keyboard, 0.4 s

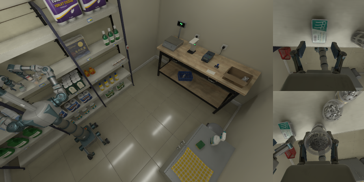R -1396 934 908, -14 96 22, 83 0 56, 49. L -1508 983 798, -12 98 14, 75 0 66, 79. Base. Camera 2365, -7 82 57, 100 8 0

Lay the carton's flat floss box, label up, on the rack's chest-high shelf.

R> d1 f3 w1 x3 L> d45 f4 s70 z11
